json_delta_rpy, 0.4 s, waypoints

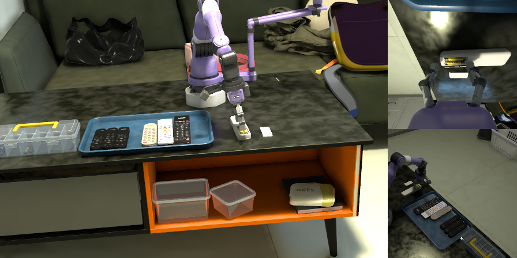R 346 115 48, -2 15 -99, -99 -14 0, 59. Camera 1874 63 675, -92 -6 -39, -3 100 -6

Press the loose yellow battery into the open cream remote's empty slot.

{"arm": {"position": {"x": 0.0, "y": 0.0, "z": -2.0}, "rotation": {"roll": 0.0, "pitch": 0.1, "yaw": 0.0}, "grip": 0.24}}
